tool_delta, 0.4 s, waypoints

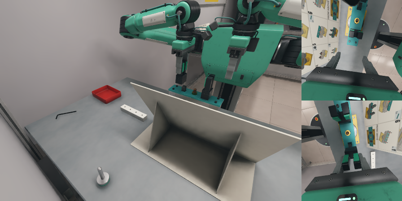R 128 232 596, 0 100 1, -60 1 -80, 44. L 283 203 483, 0 100 0, 60 0 80, 72. Base. Camera 474, -1 55 83, 100 2 0

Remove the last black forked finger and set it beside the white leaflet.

R416521528500500500490 L565502515500500500500 B500500500
